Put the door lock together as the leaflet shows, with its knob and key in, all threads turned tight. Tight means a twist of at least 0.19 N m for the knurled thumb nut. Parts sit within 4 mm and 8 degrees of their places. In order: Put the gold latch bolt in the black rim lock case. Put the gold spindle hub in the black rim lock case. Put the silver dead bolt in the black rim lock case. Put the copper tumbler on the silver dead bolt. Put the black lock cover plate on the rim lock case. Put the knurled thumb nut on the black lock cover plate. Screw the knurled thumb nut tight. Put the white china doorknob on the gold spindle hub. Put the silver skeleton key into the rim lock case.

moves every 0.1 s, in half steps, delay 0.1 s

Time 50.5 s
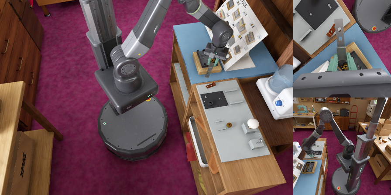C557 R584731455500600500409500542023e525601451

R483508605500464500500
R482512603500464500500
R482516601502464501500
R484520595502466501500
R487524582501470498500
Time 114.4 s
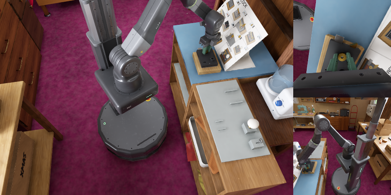C557 R584742486500600500590500543024e529610469

R498498499500604500500
R498498499500596500490
R498498499500560500500
R498498499500522500500
hold
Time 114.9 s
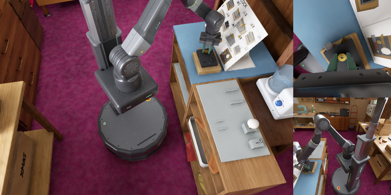C557 R584742486499600500596500471024e529610469

hold
R498498499500502500504
hold
hold
R498498499500502500511
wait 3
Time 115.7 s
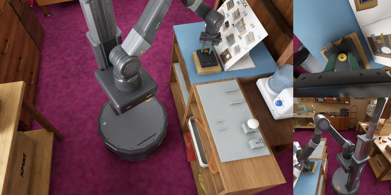C557 R584741486499600500595500470034e529610469

R500488497
R500470497
R504456483
R511450457500504500500
R519454426500508500534
R523464406500508500500
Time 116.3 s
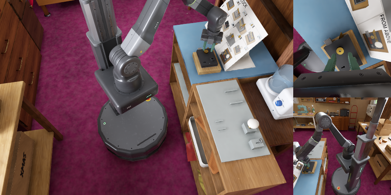C557 R586733481500600500595500469034e526606464

R527476396500508500500
R528482394500508500500
R528486394500508500500
R528488394498510499500
R529490393498510499500
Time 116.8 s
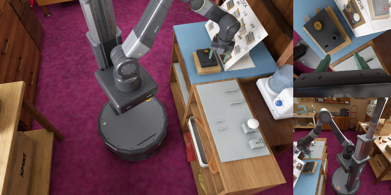C557 R593727455499600501592501461068e528603450

R529492393498508499500
R528494394500508500500
R528494394500508500500
R528496394498508499500
R526498393498508499500
